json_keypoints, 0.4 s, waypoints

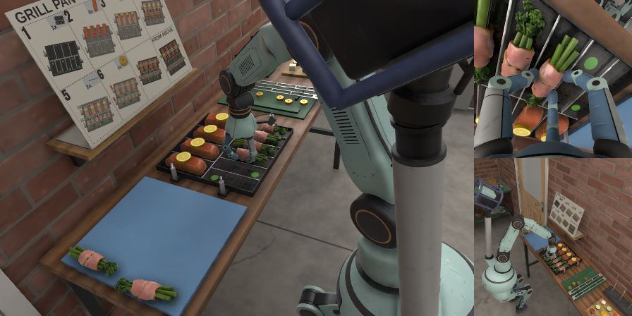R 371 -222 34, 2 -1 -100, 10 99 -1, 40, tips 0 -33 147, 22 13 147, -22 12 147. Base. Camera 24 550 692, 34 -71 -62, -93 -36 -10
{"arm": {"points": [368.7, -220.7, 153.8, 368.3, -251.4, 34.0, 374.4, -192.1, 33.6], "thumb": [0.0, -33.0, 146.7], "index": [21.6, 12.7, 147.1], "middle": [-22.2, 12.3, 146.9]}, "base": [0.0, 0.0, 0.000]}

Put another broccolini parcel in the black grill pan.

{"arm": {"points": [368.4, -220.8, 151.1, 368.9, -244.8, 31.3, 373.6, -199.3, 30.9], "thumb": [0.0, -31.1, 146.7], "index": [19.4, 9.8, 146.5], "middle": [-20.7, 12.3, 146.4]}, "base": [-0.1, -0.3, 0.000]}
